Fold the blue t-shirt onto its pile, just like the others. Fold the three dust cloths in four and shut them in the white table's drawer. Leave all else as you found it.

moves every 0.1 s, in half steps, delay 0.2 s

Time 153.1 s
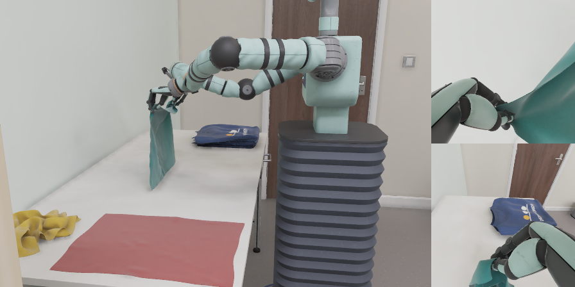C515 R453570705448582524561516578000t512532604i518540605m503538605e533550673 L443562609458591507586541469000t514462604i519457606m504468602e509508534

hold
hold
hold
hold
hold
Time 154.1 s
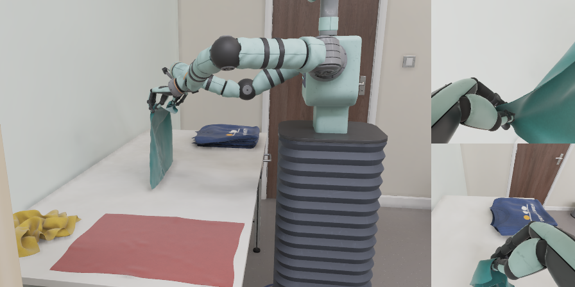C515 R453570706448582524561517578000t512532604i518540605m503538605e533550673 L443562610458591506586541469000t514462604i519457606m504468602e509508534

R504496500
hold
hold
hold
hold
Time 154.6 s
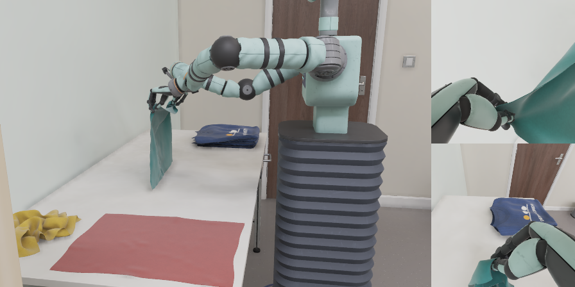C515 R453570706448582524561517578000t512532604i518540605m503538605e533550673 L443562610458591506586541469000t514462604i519457606m504468602e509508534

hold
hold
hold
hold
hold
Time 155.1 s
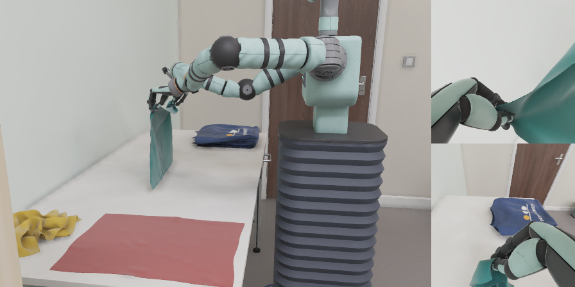C515 R453570706448582524561517578000t512532604i518540605m503538605e533550673 L443562610458591506586541469000t514462604i519457606m504468602e509508534

R506498500 L506498500
R510502499 L510502499
R514504499 L514504499
R520508499 L520508499
R528512496500498500500 L526514496
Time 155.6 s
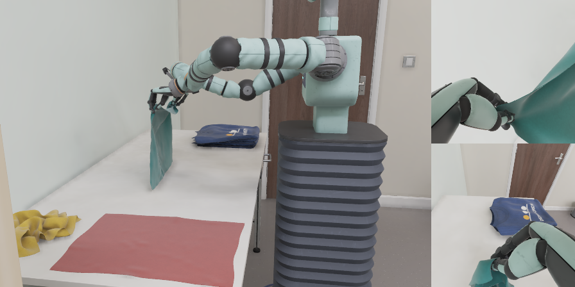C515 R454571706448582524561517578000t512532604i518540605m503538605e534551672 L444562610458591506586541469000t514462604i519457606m504468602e509509534

R532516494e522534503 L530518496
R536522496502498500500e526536506 L536522496
R540526495e530538500 L542528495500500502500
R542530493e532538498 L544532495
R544532493502500498500e534538498 L544534495500500502500
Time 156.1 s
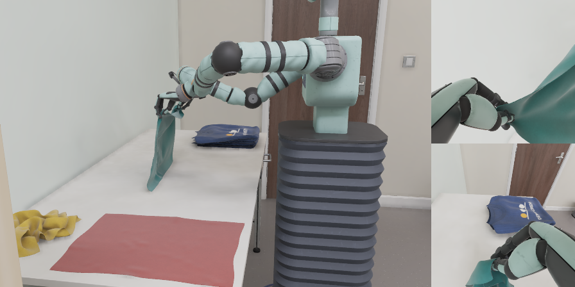C515 R461575705447582523560516579000t512532604i518540605m503538605e540560672 L450567609458591506585541469000t514462604i519457606m504468602e510512532

R542532493e534536498 L544534493
R542532495500498498500e536534498 L544534493500500502500
R542532495e538532498 L544536493
R542530493e538528498 L544534493500500502500
R542532493502500500500 L544534493
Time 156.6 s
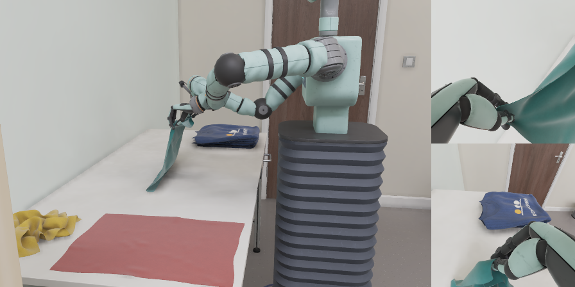C515 R472585703448582523559515580000t512532604i518540605m503538605e551572671 L462577608457590507585543469000t514462604i519457606m504468602e511520528

R542532493502498500500 L544534495500500502500
R542532495 L544534493
R540532495 L544534493500500502500e510532497
R540532493502500498500 L542536493e510530499
R542532493502498498500 L542536493500500502500e512534497
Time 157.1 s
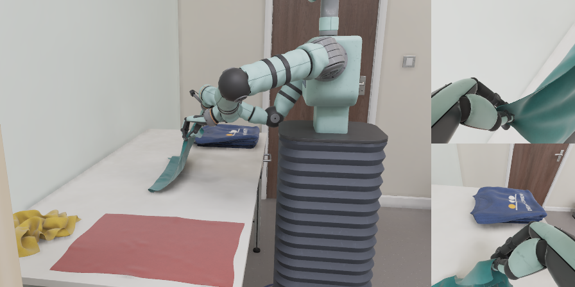C515 R483594701447582523558514581000t512532604i518540605m503538605e563580670 L474588606455589507584545469000t514462604i519457606m504468602e514530526

R542532495 L544534493e514536497
R542532495500498500500 L544534493500500502500e516538497
R542530493502496500500 L544534493502500504500e516536497
R544530495504496498500 L544536493
R544528495504496498500 L542534495500500502500
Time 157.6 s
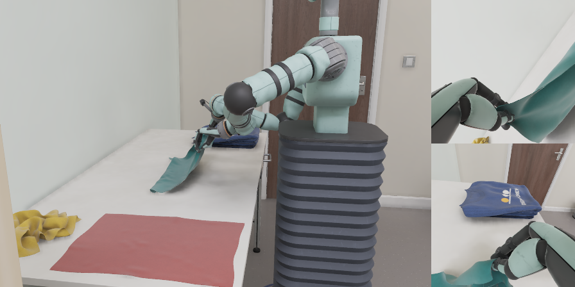C515 R494604699447582523556513582000t512532604i518540605m503538605e575586670 L485598604454588507583546469000t514462604i519457606m504468602e518540525

R542528493502496498500 L542534493500500504500
R542530493502496498500 L544536493500500504500
R542530495504494498500t507539475 L544536493500500504500e522536503
R542528495504494498500 L542536493e520532503
R542530493502496498500e546506499 L542536493500500504500e524534502
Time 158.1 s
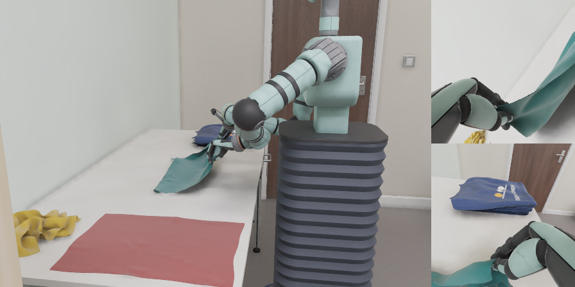C515 R506613697448582523553510584000t512532604i518539605m503538605e589590671 L497609602451587508582549469000t514461604i519457606m504468601e524551525

R544530493502496498500 L544536493e526534502
R544528493504494500500 L544534493500500502500e526532502
R542528493504494500500 L544534493500500504500e528532502
R542528495502494498500 L544534493e528532504
R542526495504494498500e542498497 L542532493500500502500e528530504
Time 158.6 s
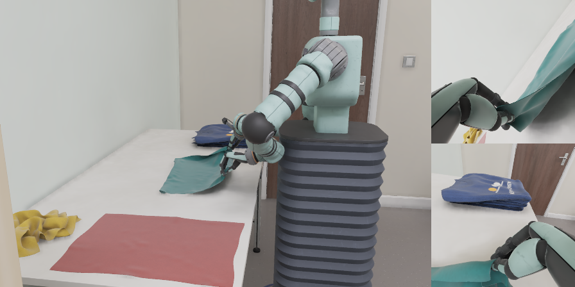C515 R517621696447582523548506587000t512532604i518539605m503538605e602591673 L508619600448585508580551469000t514461604i519457606m504468601e531560526

R540524493506492498500 L540530493500500502500e528528502
R536518494506490496500 L538522494e524524502
R532514496508488495500 L532516494e520518501
R526510496508488495500 L524510496e516512501
R518504497504490498500 L518506497e512508501
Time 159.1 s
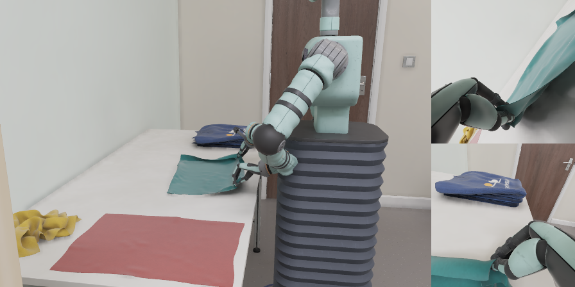C515 R528629694448582523542501591000t512532604i518539605m503538605e614590675 L519628599446584508579553469000t514461604i519457606m504468601e538568527

R512502499504494498500 L512504499
R506502500 L508502499
R504500500
hold
hold
